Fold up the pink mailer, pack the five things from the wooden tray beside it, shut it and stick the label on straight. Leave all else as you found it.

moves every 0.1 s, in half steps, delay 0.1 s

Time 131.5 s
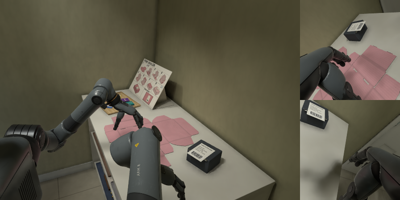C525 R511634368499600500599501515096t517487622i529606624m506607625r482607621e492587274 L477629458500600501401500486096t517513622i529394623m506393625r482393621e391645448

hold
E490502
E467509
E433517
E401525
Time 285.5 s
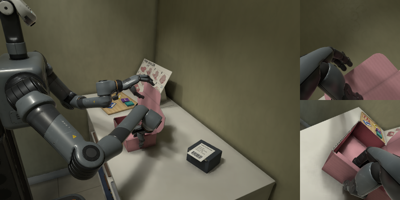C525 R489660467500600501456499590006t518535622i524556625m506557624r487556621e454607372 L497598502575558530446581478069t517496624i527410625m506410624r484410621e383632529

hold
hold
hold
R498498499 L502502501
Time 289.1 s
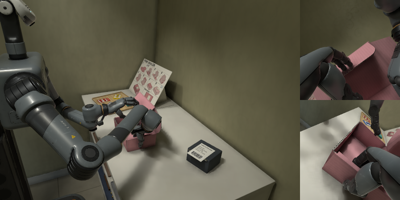C525 R489660467500600501456499590006t517535623i524557625m506557624r487556621e454607372 L481627493577556529447583480069t517496624i527411625m506410625r484410621e361638528

Rt502512496i499491497m500497499 L476482494494504508500
Rt502513496i499490497 L453466487488508517500e469504497
Rt502514495m500496498 L442470491481512522500e461502500
Ri499489496 L444484499479512526500t500502500i500498500m500500499r500498500e461500504
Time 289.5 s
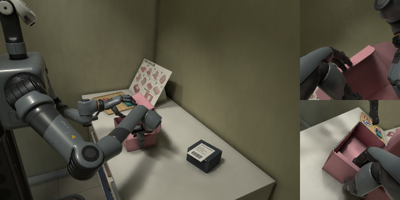C525 R489660467500600501456499590005t518535623i524556625m506557624r487556621e454607372 L473623491572566520438575477068t517496624i528410624m506413625r484410621e355639527

L454494510484512530500t500505500i500495501m500494500r500495500
L466500517490514533500m500492500
L467504524493514534500i500497500m500493500
L464508532493514534500
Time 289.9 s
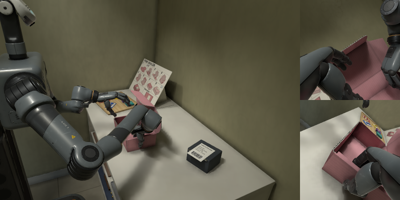C525 R489660467500600501456499590005t518535623i524556625m506557624r487556621e454607372 L463624494555583506420555478078t517501624i528405625m506406625r483406621e350638531

L464512541493514534500
Rt501511496i499492497m500497499r500499500 L466512550495512535500t500497500i500502500m500503500r500503500
Rt500504499i500497499m500499500 L470514566497506536500t500498500i500501500m500501500r500505500
R497502501500502500500t500499500i500501500m500501500r500501500 L477514580500502535500t500492501i500504501m500502500e499488522
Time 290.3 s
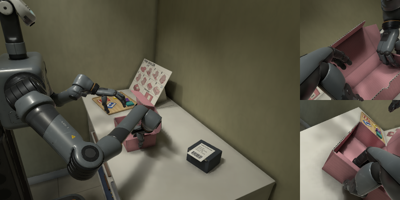C525 R489660467500600501456499590005t518535623i524556625m506557624r487556622e454607372 L455627505532595498406531484076t517499624i528406625m506407625r483408621e347634539

Rt500499500i500501500m500502500r500502500 L483514591501498531500t500499500i500501500r500502500e497490516
R496502500500502500500t500499500i500502500m500502500r500503500 L485516601501494527500t500494500i500504500m500502500e496486524
R496502500t500498500i500503500m500503500r500503500 L487518606503494523500t500500499i500500499m500502500
R497502501500502500500t500494500i501507500m500506500r499507500 L491518608503494523500t500499500m500501500r500501500
